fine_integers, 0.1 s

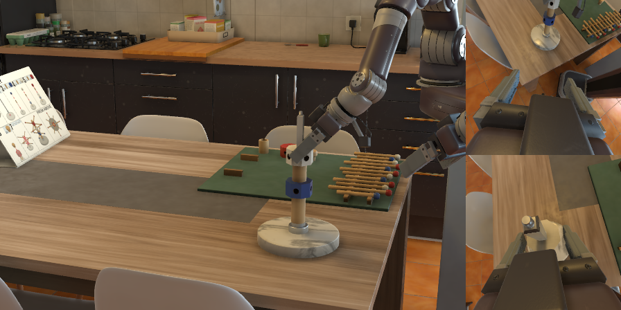R 549 -124 973, 47 -49 -74, -72 -69 0, 77. L 516 260 1041, 8 -74 -67, -100 -9 -1, 94. Base. Camera 1432 1230 1445, -44 -85 -29, -89 46 -1
54946,-12429,97306,24770,-10523,9587,7698,51558,26005,104105,18182,-16591,8156,9400,0,0,0

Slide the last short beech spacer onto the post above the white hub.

54485,-11923,97519,24774,-10528,9584,7698,51548,25996,104120,18195,-16604,8143,9400,10,7,4
